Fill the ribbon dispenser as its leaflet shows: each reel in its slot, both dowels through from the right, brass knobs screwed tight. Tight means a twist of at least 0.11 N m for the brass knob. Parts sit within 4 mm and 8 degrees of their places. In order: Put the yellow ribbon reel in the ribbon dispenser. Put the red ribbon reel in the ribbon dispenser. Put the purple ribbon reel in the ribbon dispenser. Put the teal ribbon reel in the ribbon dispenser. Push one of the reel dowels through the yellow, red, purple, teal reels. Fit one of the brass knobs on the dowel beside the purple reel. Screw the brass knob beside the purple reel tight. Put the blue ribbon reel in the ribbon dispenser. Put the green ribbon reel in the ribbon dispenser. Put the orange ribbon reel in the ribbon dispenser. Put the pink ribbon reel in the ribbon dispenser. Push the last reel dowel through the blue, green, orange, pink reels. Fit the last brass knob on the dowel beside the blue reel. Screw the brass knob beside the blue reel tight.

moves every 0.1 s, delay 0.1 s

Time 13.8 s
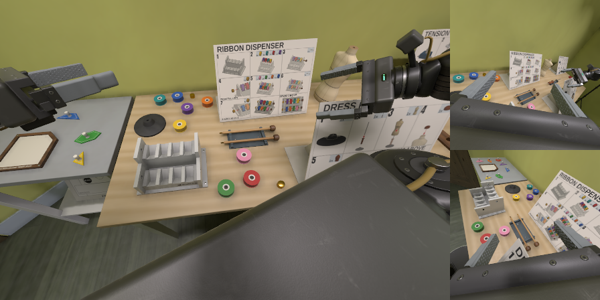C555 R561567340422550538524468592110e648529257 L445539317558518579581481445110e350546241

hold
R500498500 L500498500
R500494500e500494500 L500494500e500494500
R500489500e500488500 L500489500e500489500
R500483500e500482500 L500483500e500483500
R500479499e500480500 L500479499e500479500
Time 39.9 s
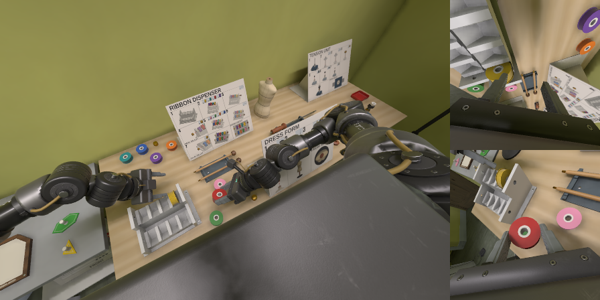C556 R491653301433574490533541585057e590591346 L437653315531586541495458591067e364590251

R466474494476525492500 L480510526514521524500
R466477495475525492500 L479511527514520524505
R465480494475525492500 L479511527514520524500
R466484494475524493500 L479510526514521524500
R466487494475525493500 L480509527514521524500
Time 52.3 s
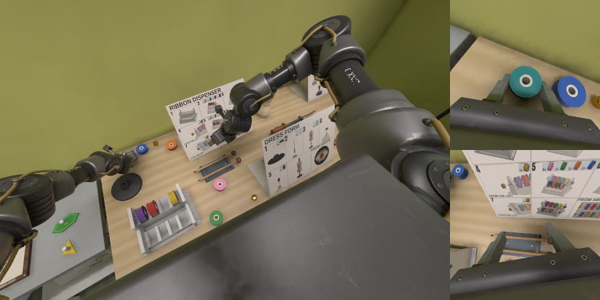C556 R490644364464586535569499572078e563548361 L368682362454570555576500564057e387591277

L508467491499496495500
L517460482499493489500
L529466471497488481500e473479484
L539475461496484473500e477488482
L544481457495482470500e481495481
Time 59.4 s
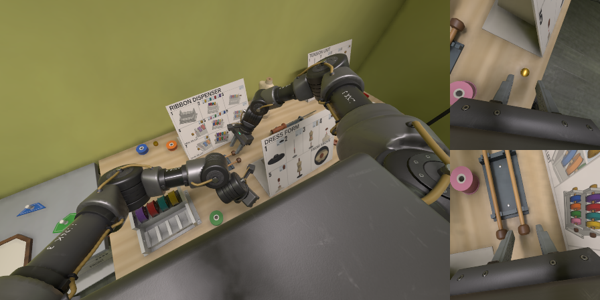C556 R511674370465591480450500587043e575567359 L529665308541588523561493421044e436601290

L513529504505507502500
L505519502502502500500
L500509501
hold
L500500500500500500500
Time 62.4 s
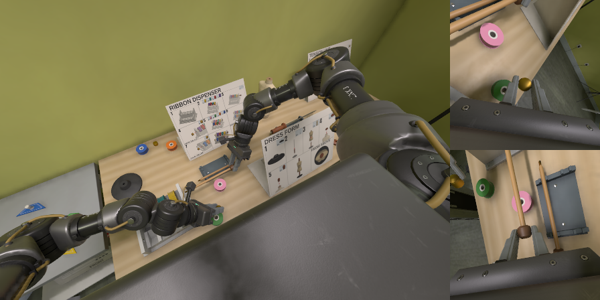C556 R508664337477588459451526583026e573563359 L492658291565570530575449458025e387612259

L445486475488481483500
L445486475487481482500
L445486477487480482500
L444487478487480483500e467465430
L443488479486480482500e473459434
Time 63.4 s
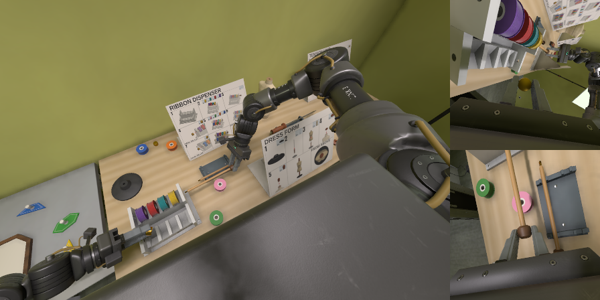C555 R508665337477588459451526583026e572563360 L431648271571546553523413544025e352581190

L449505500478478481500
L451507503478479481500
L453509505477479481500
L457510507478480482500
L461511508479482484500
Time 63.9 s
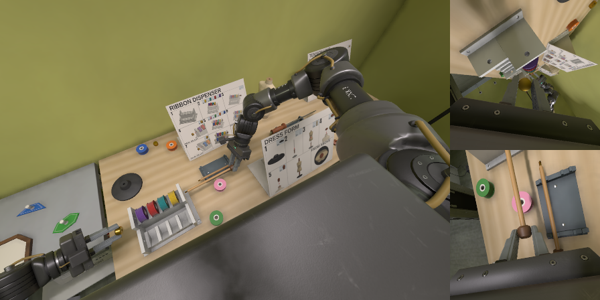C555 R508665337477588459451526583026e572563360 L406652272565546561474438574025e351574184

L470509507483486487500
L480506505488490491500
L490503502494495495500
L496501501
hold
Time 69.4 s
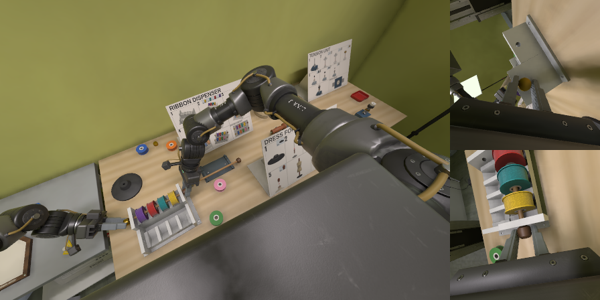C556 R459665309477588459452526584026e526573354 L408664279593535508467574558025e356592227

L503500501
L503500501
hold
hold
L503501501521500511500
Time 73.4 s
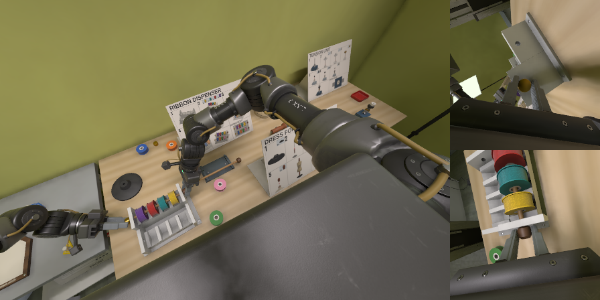C556 R459664309477589460452525584026e526572354 L409664279592537510465571561025e356593226

L500500502552500529500
L500499502554500530500
L500498504554500529500
L500497504553501529500
L500497503554500530500
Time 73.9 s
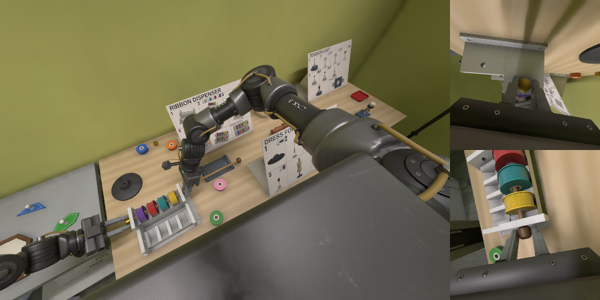C556 R459664309477589460452526584026e526572354 L409665281565550558453466582025e354587193

L500497502555500530500
L501497501555500531500e519531486
L501497501554500531500
L501497501554499531500
L502497500551500529500
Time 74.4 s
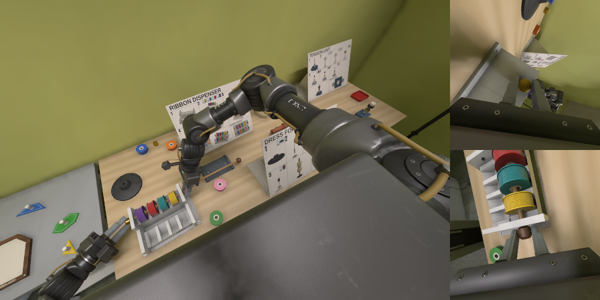C556 R459664309477589460452525584026e526572354 L408663282547507588493401512025e364603186

L502498499534500519500
L502500499514500508500
hold
hold
L502501499500500500514
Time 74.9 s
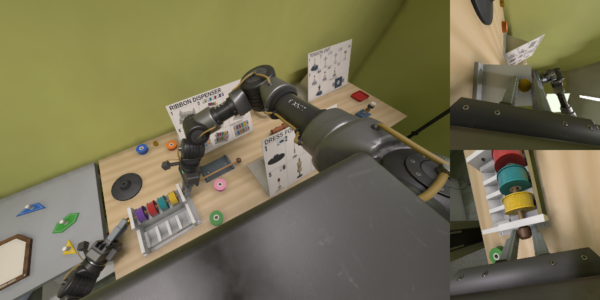C556 R459664309477589460452525584026e526572354 L408663282547489587510402482025e370612188

L502501499500500500509
hold
L501500500
L500500500497500498500
L499501501479500488500
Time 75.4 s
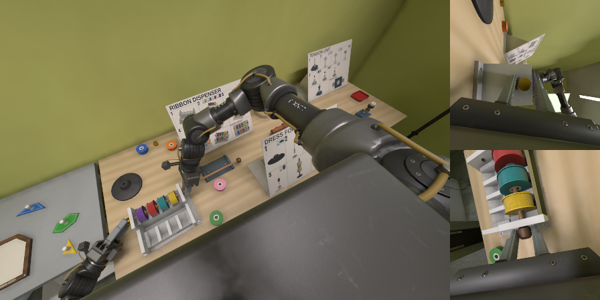C556 R458664309477589460452525584026e526572354 L409663282547489587510402482034e370612188

L499502500460501477500
L500502499449501471500
L501502498447501470500
L501502497446501470500e475459513
L501502497445501470500
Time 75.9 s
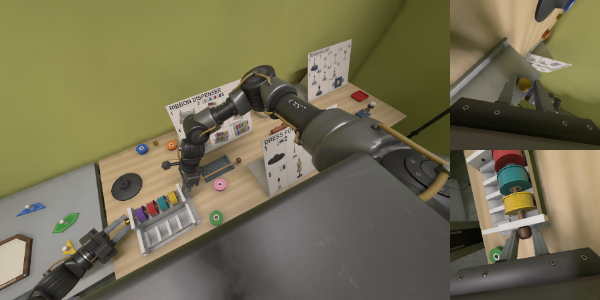C555 R458664309477589460452525584026e526572354 L409664282553531579469420552034e359595186

L500502497445501470500
L500501497445501470500
L500500497446501470500
L501499498445501470500
L502498498445501470500
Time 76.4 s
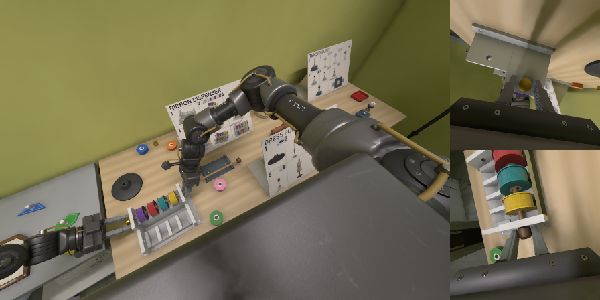C555 R459665309477589460452525584026e526573354 L409665280581550530452528583034e353589207

L502497499449501471478
L501497501467500481500
L501497502486500492500
hold
L500499499503501502500
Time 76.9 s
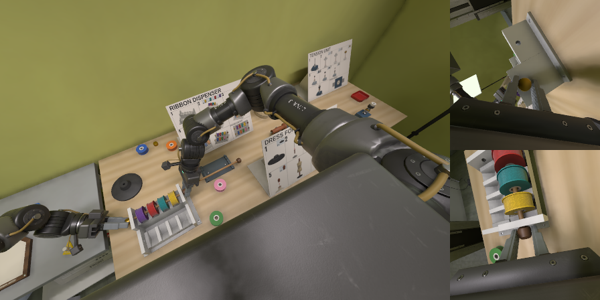C556 R459665309477589460452526584026e526573354 L410664279593535509466574558025e357594226

R500500499 L500501500521501512500e490491471
L500502501540500523500
L499501501552500529500
L499500502554500530500
L499499503554500530500
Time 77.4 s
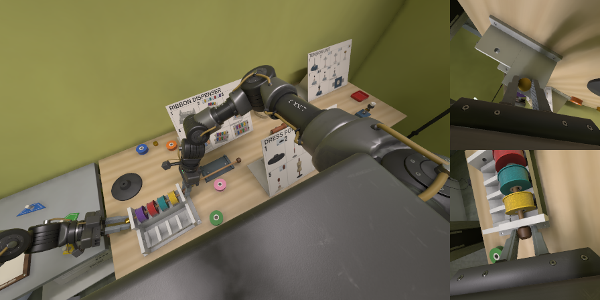C555 R458664309477588460452526584026e526573355 L409665280578552534451519585025e353589209

L499499503554500530500e505498457
L499498503554500530500
L500497502554500531500
L500497501554500531500
L500497501555500531500
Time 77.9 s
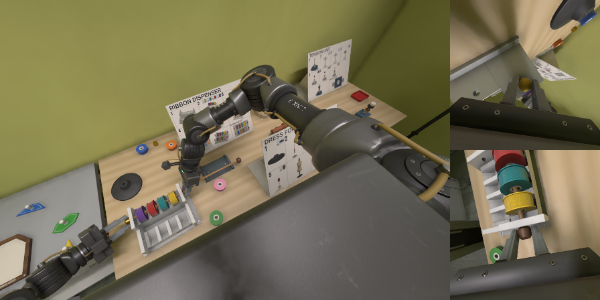C555 R459664309477589460452526584026e526572354 L408664282552529581473416547025e358594187

L500497501554499531500
L501498500551499529515
L501499499534499519509
hold
L501500500503500502500
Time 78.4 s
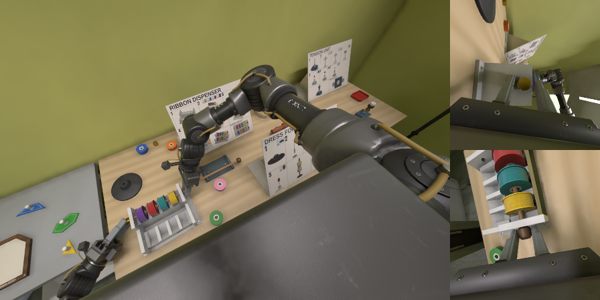C556 R458664309477589460452526584026e526572354 L408663281548489587510402482040e371612187

L501500500
hold
L500500500496500498500
L499501501479500488500
L499502501460500477500e471459495
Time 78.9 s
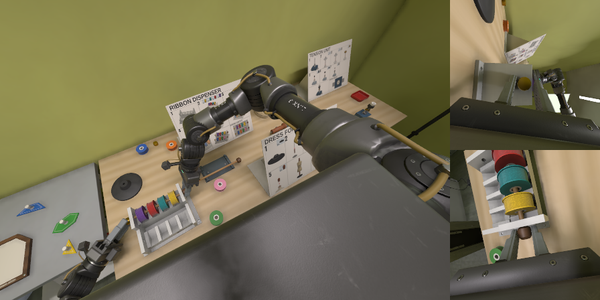C556 R458664309477589460452526584026e526572354 L409663282548492588507401487034e370612187

L500502499449500471500
L501503497447500470500
L502503497446501470500
L501502497446501470500
L500501497446501470500
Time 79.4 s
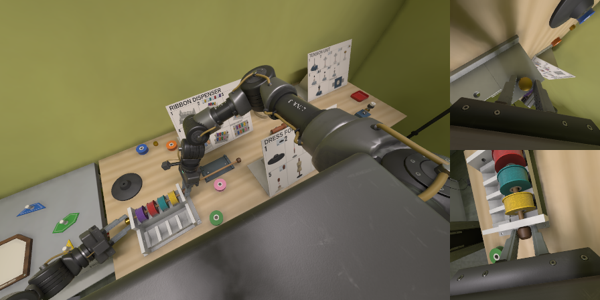C555 R458664309477589460452525584026e526573354 L409664281557539572461436566034e357592188

L500501497446501470500e489491540
L501500498445501470500
L501500498445501470500
L501499498446501469500
L502497499449501471478
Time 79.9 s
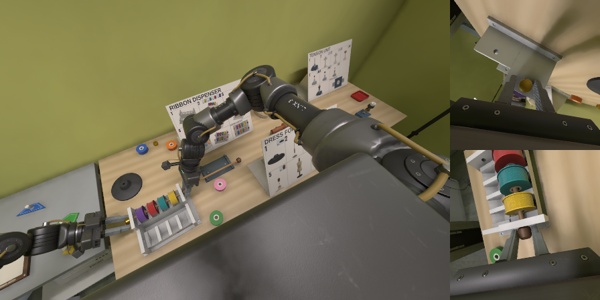C556 R458664309477589460452525584026e526572354 L409665279583549526453538580034e353589207

L502496501467501481500
L501497502486501492500
L501499500
hold
hold
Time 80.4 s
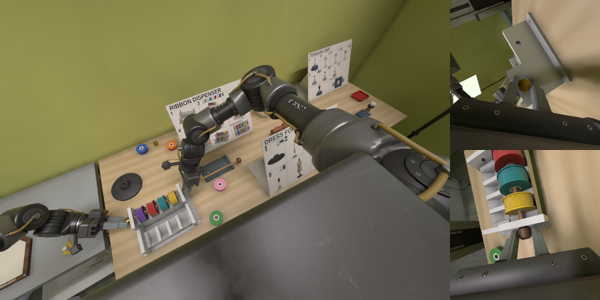C555 R459664309477589460452526584026e526572354 L409664279593536508466574558025e356593227

hold
L501501501521500511500
L501502501542500523500e487486441
L499500502553500530500
L499499502555500530500
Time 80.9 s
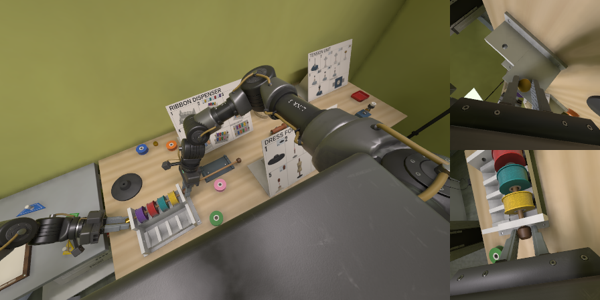C556 R459665309477588459452526584026e526573354 L409665280584549524454540579025e354591215

L499498503554500530500
L500497503554500530500
L500497503554500530500
L500497502554500530500
L500497502554499530500e519531486
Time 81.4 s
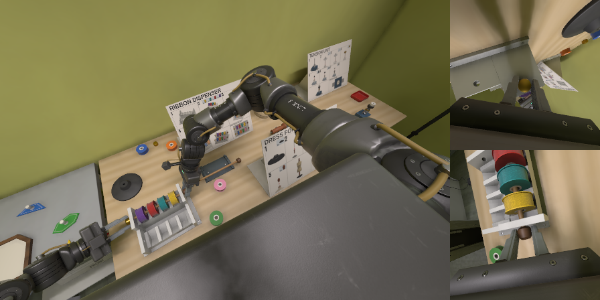C555 R459665309477589460452526584026e526573354 L409665281555537575464430562025e357591187

L500497501554499531500
L500497501554500531500
L501497500550500529514
L502498499533499520509
L502500499514499509500
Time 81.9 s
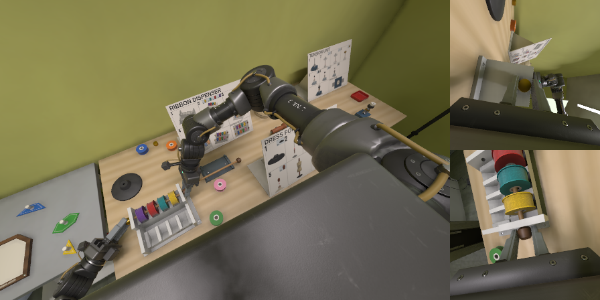C555 R458664309477589460452525584026e526572354 L408663282548491587508401485033e370611188

hold
L501500500497500498500
L500501501479500488500
L499502500460500477500
L500503499449500471500
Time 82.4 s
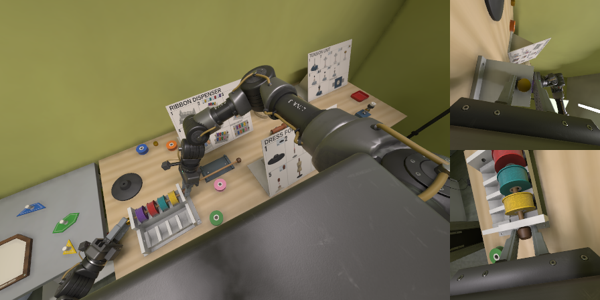C556 R458665309477589460452526584026e526573354 L408663282547501588499400501034e368609187

L501503498447501470500
L501502498446501470500e475460513
L501502497446501470500
L501502497445501470500
L500501497446501470500
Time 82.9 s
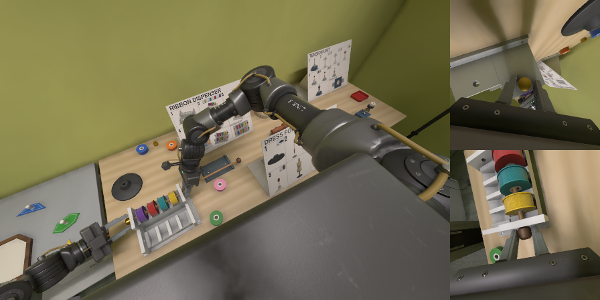C555 R458665309477589460452526584026e526573354 L409665281562546564455454576034e355589190

L500500497446501470500
L501499497445501470500
L502498498445501469500e505512568
L502497499449501471478
L501497501466501481500
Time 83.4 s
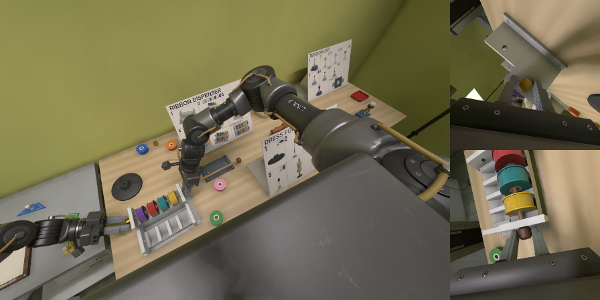C555 R458664309477589460452525584026e526572354 L410665279589543517459556572034e354591214

hold
L501499500497500499500
L501499499503500502500
L500501500521500512500
L500502501540500523500
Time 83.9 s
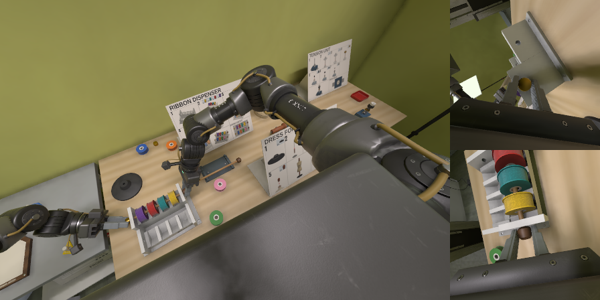C556 R459664309477589460452525584026e526572354 L410664280592538510465571561025e356593226

L499501502551500529500
L499500502554500530500
L499500502554500530500e500490448
L499499503554501531500
L499498503554501531500
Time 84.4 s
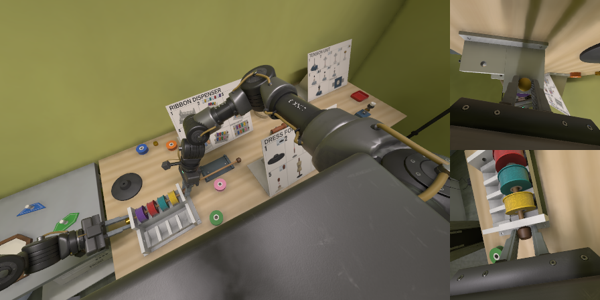C555 R459664309477588460452526584026e526572354 L409665281565550558453466582025e354587193

L499497502555500531500
L500497501555500531500
L500497501554499531500
L500497501554499531500
L500497500552499529500
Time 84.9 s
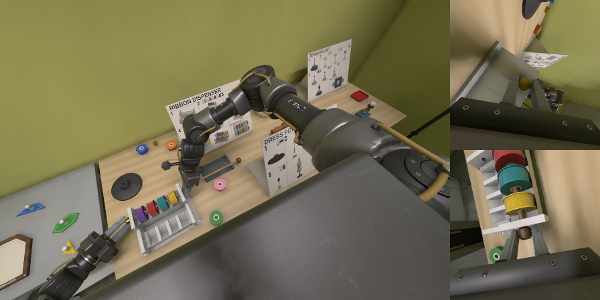C555 R458664309477589460452525584026e526572354 L408663282548507588493401512025e364604186

L501498499534499519500
L501499499514499508500
hold
L501500500
hold
L501500500500500500515
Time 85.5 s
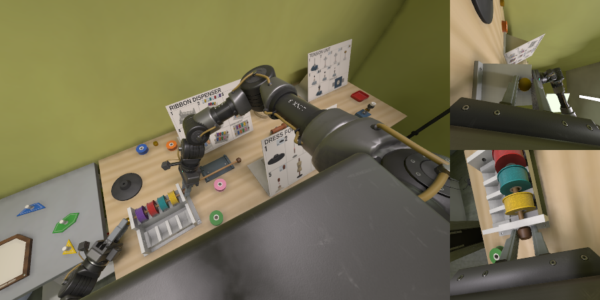C555 R458664309477589460452526584026e526572354 L409663282547489587510402482025e371612187

L500500500500500500509
hold
hold
L500500500489500494500
L500502501469500482500e476468496
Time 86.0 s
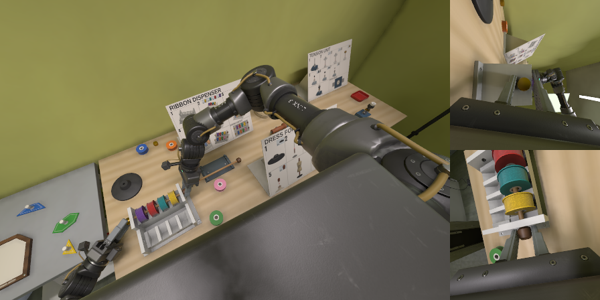C555 R458664309477589460452526584026e526572354 L409663282547490587509402483034e371612187

L500502500453500473500
L500502499447501470500
L501502498446501470500
L501502498447501470500
L501502497447501470500
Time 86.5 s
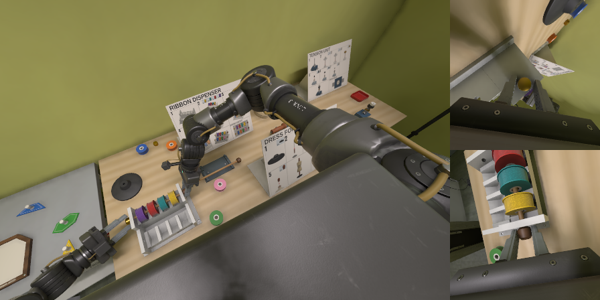C555 R458664309477589460452526584026e526573354 L409664282554536576465428560034e358593187

L500501497446501470500
L500500497445501470500e492496545
L501500498445501470500
L501499498445501470500
L502498498445501469500
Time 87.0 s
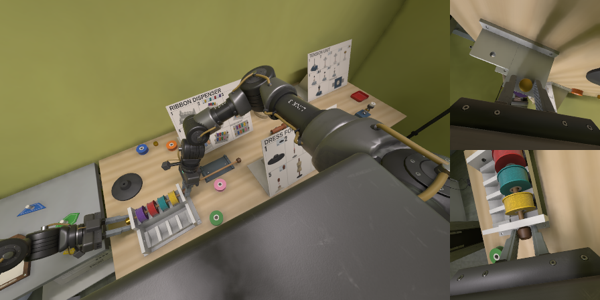C555 R458665309477589460452525584026e526573354 L409665279583549526453538580034e353590210

L501497500457501475478
L501497502477501487500
L501498502493501496500
hold
hold
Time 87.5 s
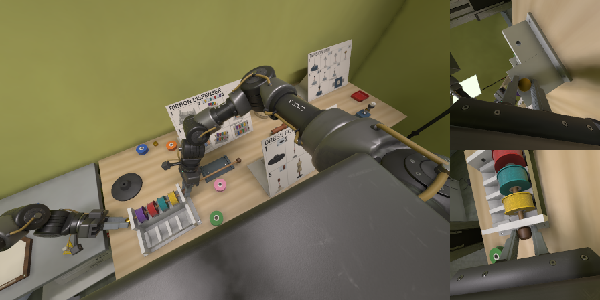C556 R458665309477588460452526584026e526573354 L410664279593536508467574558025e357594227

hold
L501501500511500506500
L501502501532500517500e488489453
L500501502548500527500
L500500502553500530500
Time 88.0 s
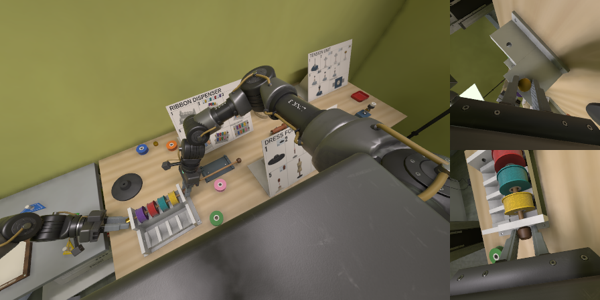C556 R459665309477588459452526584026e527573354 L410665280587546519457550575025e355592219

L500499503554500530500
L500498503554500530500
L500497503554500530500
L500497503554500530500
L500497502554500530500e516524481
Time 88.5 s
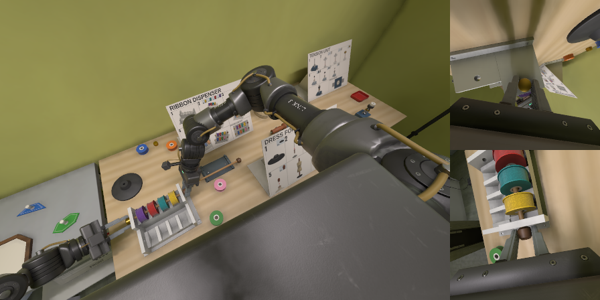C555 R459665309477589460452526584026e526573354 L409664281557541571461437567025e356590188

L500497502554500530500
L500497502554499531500
L501497501555499531500
L502498499543499525515
L502499499523499514509
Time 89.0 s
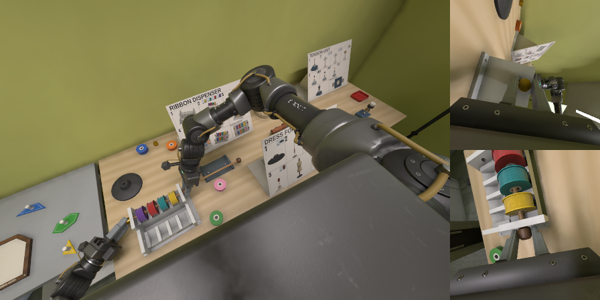C555 R458664309477589460452525584026e526572354 L408663282548496588503400494025e366606186

hold
hold
L500501500489500494500
L499502500469500482500
L499502500453500473500
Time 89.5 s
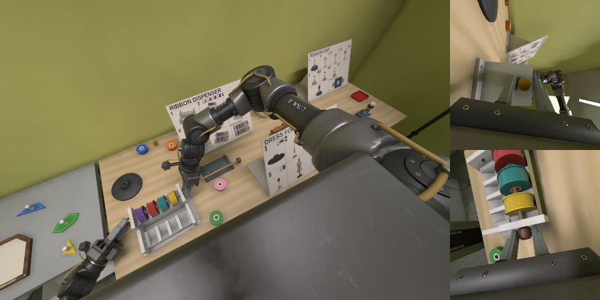C555 R458665309477589460452526584026e526573354 L409663282547500588499400501034e367607186

L501503498447501470500
L502503498446501470500e472457509
L501502498446501470500
L501501498446501470500
L501501497446501470500
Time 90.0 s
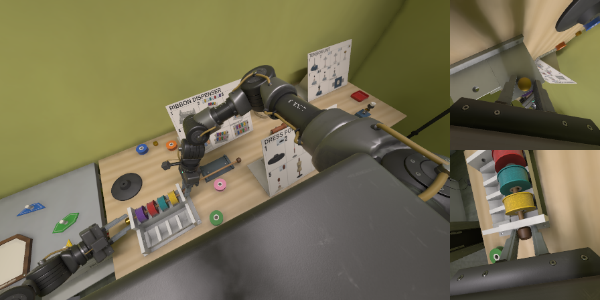C555 R458664309477589460452526584026e526573354 L409664281559543568458444572034e356590188

L500501497445501470500
L500500497445501469500e497505555
L501499498446501470500
L502498498446501470500
L502497500456501475478
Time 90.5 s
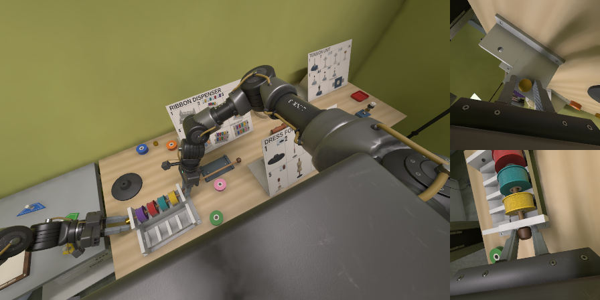C555 R458664309477589460452525584026e526572354 L410665279586546521456547576034e353590210

L501497502477500487500
hold
R501499500500500500500
hold
hold
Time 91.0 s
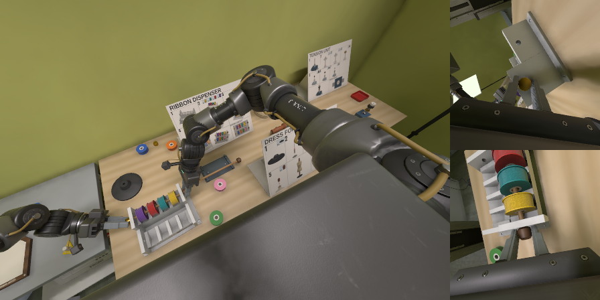C555 R458664309477589460452526584026e526573354 L410664280593536509466574558025e357593226

hold
hold
L501501500521501512500
L500502501542501524500
L500501502553500530500e489484433
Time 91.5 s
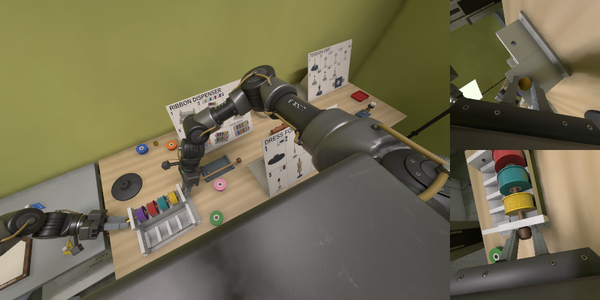C556 R458664309477588459452526584026e527573354 L410665280587546519457549575025e354591215

L499500502554500530500
L499500503553501530500
L500499503553501530500
L500498503553500530500
L500497502554500531500
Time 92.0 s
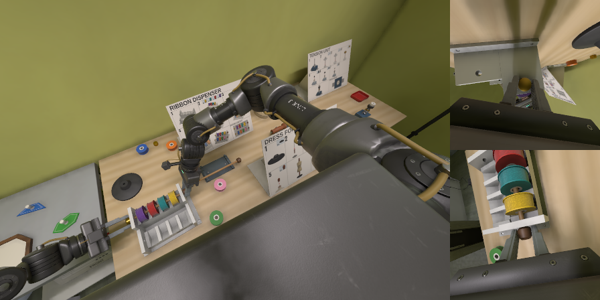C555 R459665309477588459451526584026e526573354 L409665281562547563455456578025e354588193

L500497502554500531500e519530485
L500497502555500531500
L500497501554500531500
L501497500550499529514
L501499499534499519509
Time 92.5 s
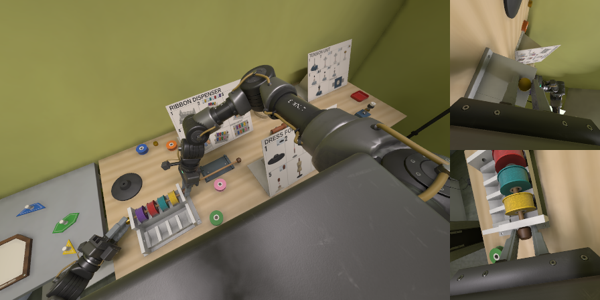C555 R458664309477589460452526584026e526572354 L409663282548501588499400502025e365603186

hold
hold
L501500500496500498500
L501501501479500488500
L500502501460500477500
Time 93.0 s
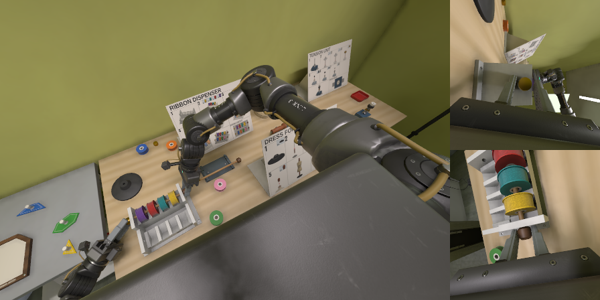C555 R458664309477588460452526584026e526572354 L409663282547495588503400493034e369609186

L500502500449500471500e467451498
L501502498446501470500
L501502498446501470500
L502502497445501470500
L501502497446501471500
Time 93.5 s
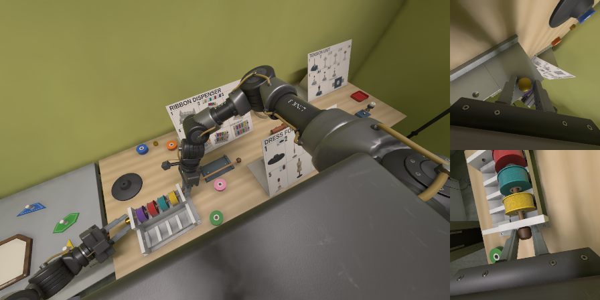C555 R458665309477589460452526584026e526573354 L409664282557539572461435566034e357592187

L500501497445501470500
L501501497445501470500
L502499498445501469500e500508558
L502498498445501469500
L501498499448501472478
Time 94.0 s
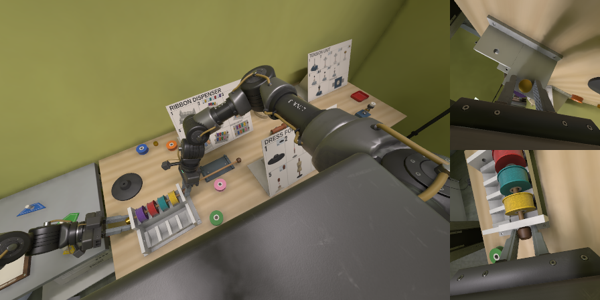C555 R458664309477589460452526584026e526573354 L410665280584548526454538580034e353590207

L501497501466501482500
L501497502486500492500
hold
hold
hold
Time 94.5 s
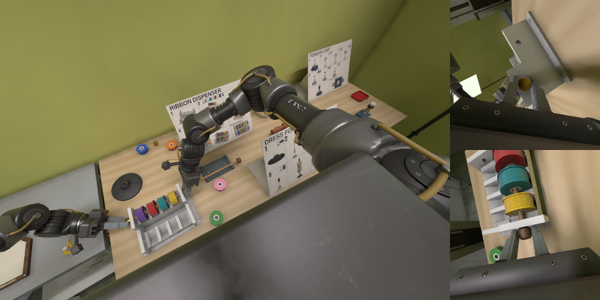C555 R458664309477588459452526584026e526573354 L410664280593535509466574558025e357594226

L501500500503501502500
L501501500521501512500
L500502501541500523500
L500501502551500529500e489484435
L499500503553500530500
